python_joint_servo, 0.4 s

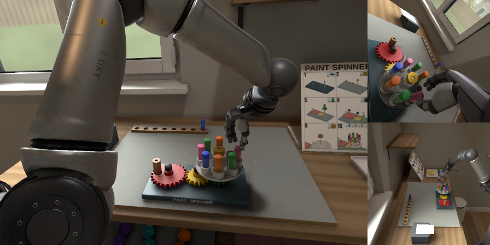R joints 150 15 -80 109 -109 69 60, 271 -496 150, -1 1 -100, 100 4 -1, 27, tips 12 19 104, 20 59 105, 5 59 105, -8 34 55. Torso joints 694. Base. Camera -146 -245 435, 87 -25 -43, -30 -95 -6
arm.servo_j([2.626, 0.260, -1.400, 1.905, -1.905, 1.211, 1.054])
arm.gripper.move(0.027)
arm.move_thumb(0.012, 0.019, 0.104)
arm.move_index(0.020, 0.059, 0.105)
arm.move_middle(0.005, 0.059, 0.105)
arm.move_ring(-0.008, 0.034, 0.055)
torso.move(0.694)
base.move(0.000, 0.000, 0.000)

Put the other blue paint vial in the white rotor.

arm.servo_j([2.466, 0.164, -1.241, 1.772, -1.735, 1.036, 1.456])
arm.gripper.move(0.028)
arm.move_middle(0.005, 0.060, 0.105)
arm.move_ring(-0.008, 0.033, 0.055)
